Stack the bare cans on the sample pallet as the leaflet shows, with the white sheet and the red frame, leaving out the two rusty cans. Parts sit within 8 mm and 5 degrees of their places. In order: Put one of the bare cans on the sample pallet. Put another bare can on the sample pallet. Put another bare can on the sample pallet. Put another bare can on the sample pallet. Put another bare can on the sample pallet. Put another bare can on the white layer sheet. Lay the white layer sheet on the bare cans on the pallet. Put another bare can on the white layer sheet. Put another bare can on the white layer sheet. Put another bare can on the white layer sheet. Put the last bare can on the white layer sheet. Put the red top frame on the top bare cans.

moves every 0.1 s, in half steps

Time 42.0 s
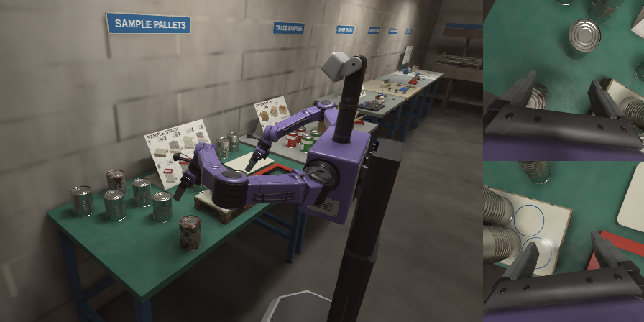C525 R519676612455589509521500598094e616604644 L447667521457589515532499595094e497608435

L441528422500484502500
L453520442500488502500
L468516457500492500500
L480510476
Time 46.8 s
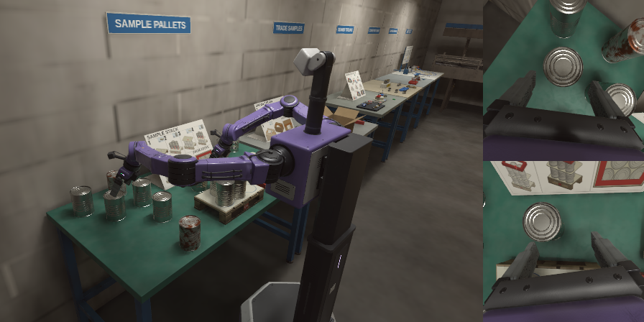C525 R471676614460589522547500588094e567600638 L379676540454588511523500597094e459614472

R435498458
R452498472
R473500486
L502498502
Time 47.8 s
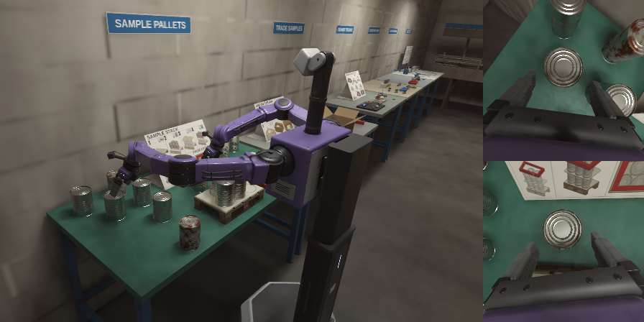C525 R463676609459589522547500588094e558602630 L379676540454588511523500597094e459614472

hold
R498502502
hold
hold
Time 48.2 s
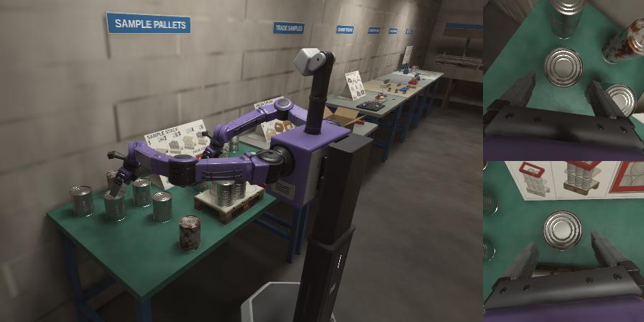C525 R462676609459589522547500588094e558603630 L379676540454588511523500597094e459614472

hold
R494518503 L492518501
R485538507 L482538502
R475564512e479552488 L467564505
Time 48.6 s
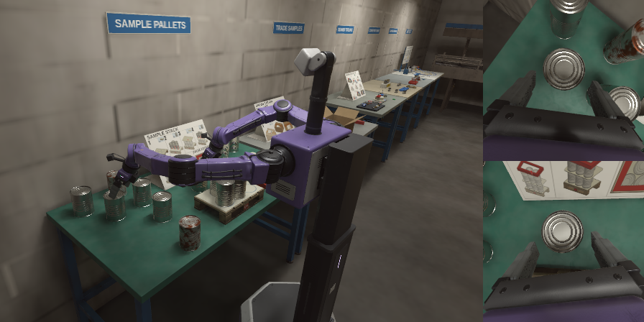C525 R461680610459589522547500588094e557604629 L377680540454588511523500597094e458615474

R466578517500498500500 L459578508
R466578517 L459578510
R470568517 L465568509
R477550512 L475550506
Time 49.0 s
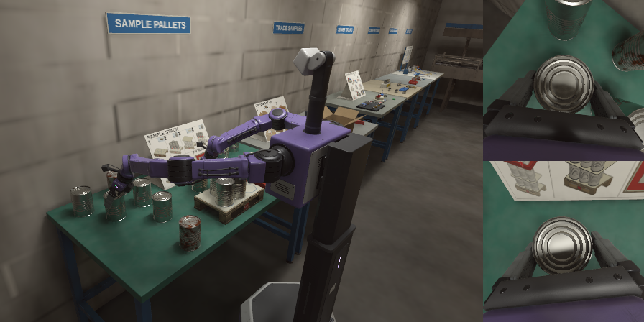C525 R455693613459589521546500589094e553614626 L370693542454588510523500597094e456619483

R483534509 L484534503
R492520505 L490518503
L496508502
hold
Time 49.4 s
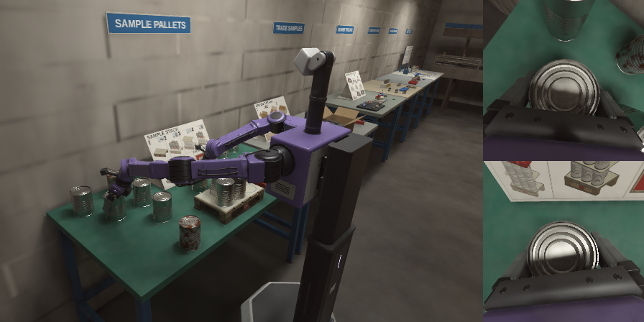C525 R453696614459589521546500589094e551618624 L368696542454588511523500597094e456621487

hold
hold
R500498500500500500460 L500500500500500500460
R500500500500500500460 L500500500500500500460
R500500500500500500460 L500500500500500500460
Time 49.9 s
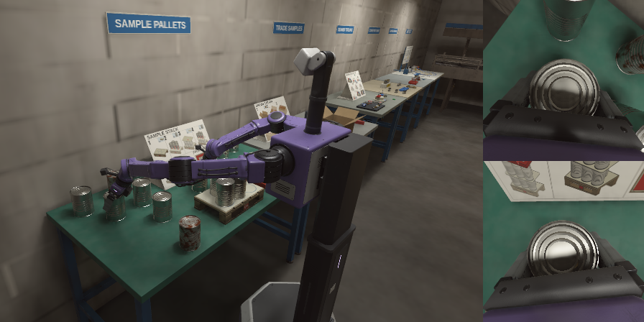C525 R453696613459589521546500589090e551618624 L368696542454588511523500597089e456621487

R500500500500500500490 L500500500500500500490
R500498500500500500490 L500496500500500500490
R500486502500500500490 L500478500500500500490
R499472506 L502454500
R498464522500498500500 L506418505
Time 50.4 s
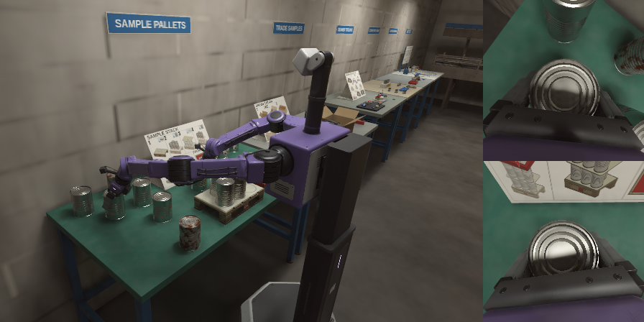C525 R453695614459589521546500589090e552617624 L368693542455588510523500597089e456620486

R500462540500494502500e516494524 L515390507e502466472
R506460569500488502500 L531368515500510500500
R514460592500482502500 L546366524500520500500
R531458603500478500500 L565378536500532500500
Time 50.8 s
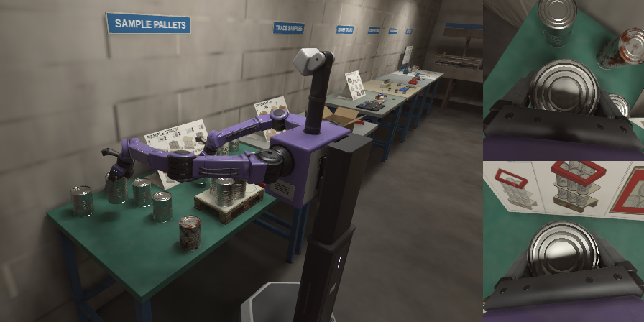C525 R454689626457589518539500592090e556616629 L373672545455588513529500596089e457614480

R551460599500476500500e570488572 L582394545502536500500
R579464583500476500500e589482580 L600414555502538500500
R601468565500476502500e609484584 L611430562502540500500
R617472544500476502500 L618450569500542500500
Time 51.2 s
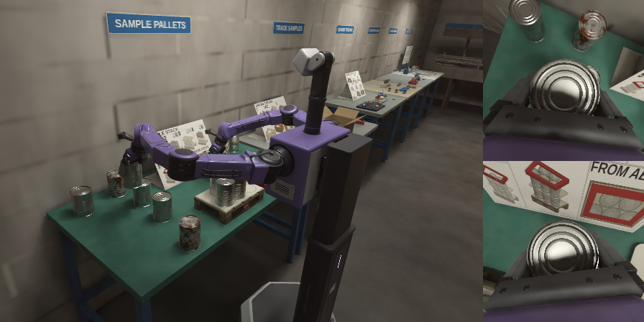C525 R467683641455589512525500597090e570613643 L389659555459588524550500586089e459609473

R626476531500476500500 L622466571500544500500e505496484
R629480519500478500500 L624482573500544500500e503500492
R629482513500484498500 L624492573500544500500e500502500
R632484510500490498500 L622502575500546500500e497498510
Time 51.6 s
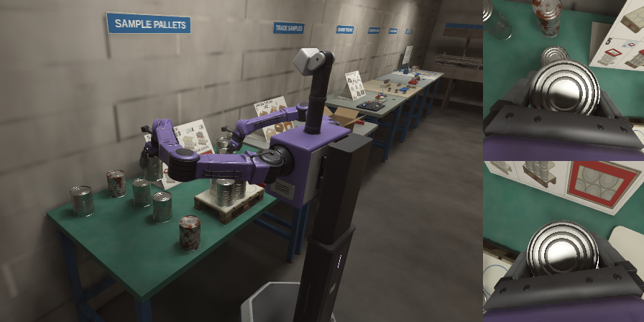C525 R489680645454588506513500599090e592610653 L410656568467588533571500570089e460609471

R632484508 L622510577500546500500e494500518
R630484507 L622514579502546500500e492502527
R624482507 L622518579502546500500
R614486506 L620518579502546500500
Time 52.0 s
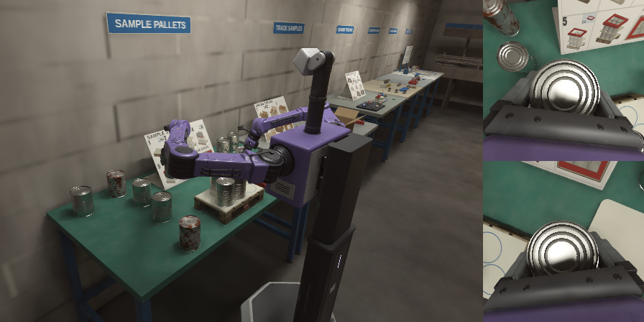C525 R511678647454589506512500599090e614609656 L431660582477588541588500548089e458609475

R598488505 L620520575500546500500
R576490503 L620516575500544500500
R556492503 L620514573500544500500e491504561
R532494501 L622514571500542500500
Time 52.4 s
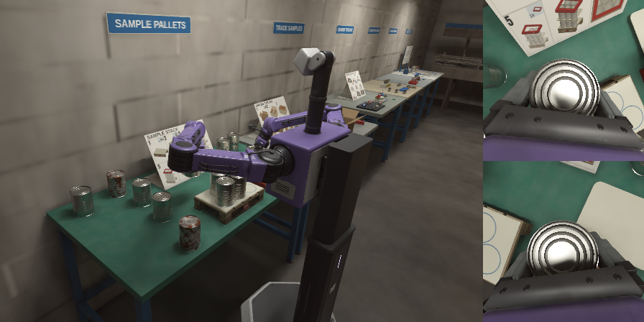C525 R524677648454589506512500599090e630610654 L451663595489588545597500523089e457608485

R514494499 L625514565500542500500
R504496496 L629516558502540500500
L630516548502540500500e501508562
L634518534502538500500
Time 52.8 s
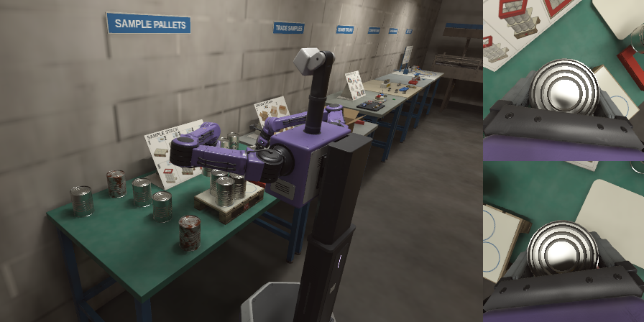C525 R525677648455589506512500599090e632610654 L473667605500588547600501499089e456609496

R502494498500500502500 L633518518500534498500
L619518496500524498500
L600516479500514500500
L575512470e500506504
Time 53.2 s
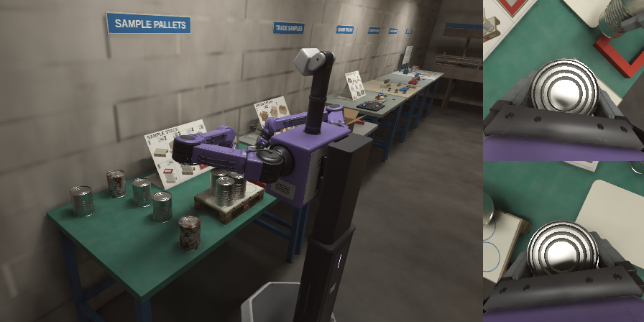C525 R525677648454589505512500599090e632611654 L493671605507588547599500485089e457609503

L553510471e500504500
L528506480
hold
L504496496
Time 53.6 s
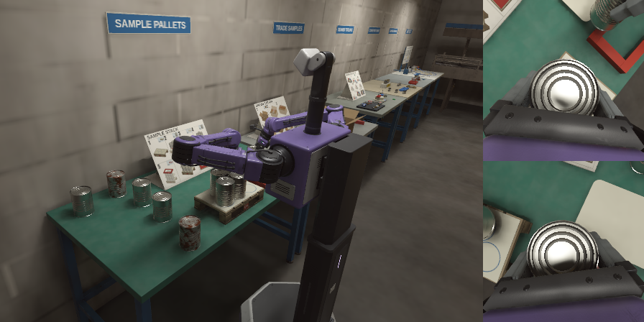C525 R525677648454589505512500599090e632611654 L498673602507588546599500485089e456610503

R502496498
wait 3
L500496496
R502494496
hold
hold
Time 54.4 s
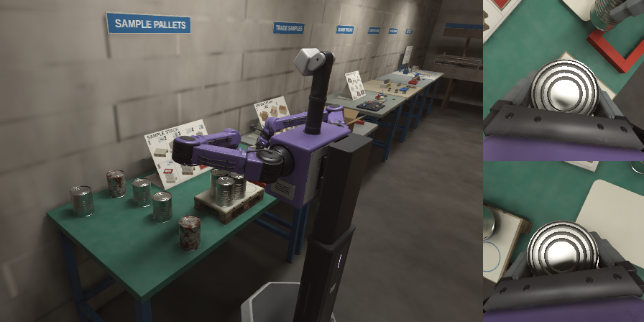C525 R525676648454589505512500599090e632611654 L498673602507588546599500485089e457610503

hold
L499508486
L498520474498500500500
L497528468
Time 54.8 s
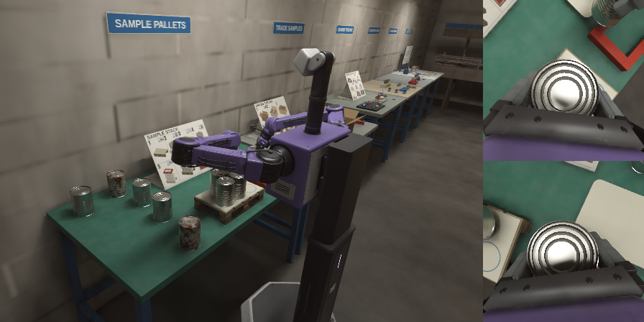C525 R525676648454589505512500599090e632611654 L498675600507589546599500485089e456611502

L496524472498500500500
L498518478
L499512486
L501506490
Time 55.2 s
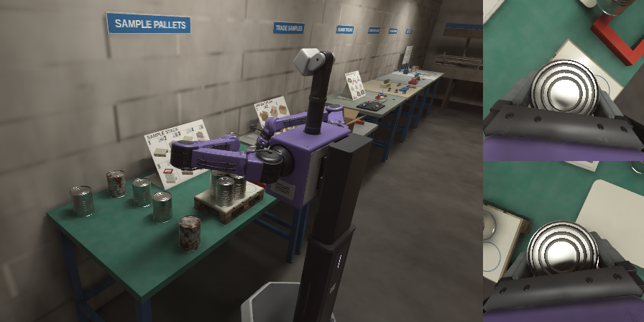C525 R525676648454589505512500599090e632611654 L498679597507589545599500485089e456612499

hold
hold
L502500498500500500510
hold
